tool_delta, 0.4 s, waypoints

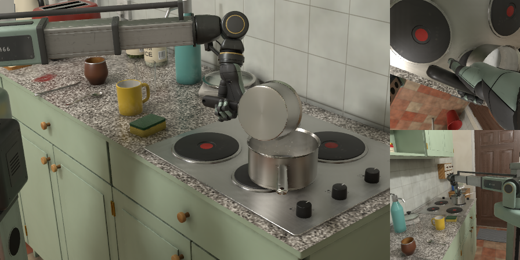R 18 628 1477, -60 51 -62, 60 80 7, 0, tips 64 96 79, 21 47 84, 5 41 75, -12 42 72. Camera 1672, -1 41 91, 100 4 0

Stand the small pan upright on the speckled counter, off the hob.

R498496502479510496501t500499501i500501497m500500497r500499498
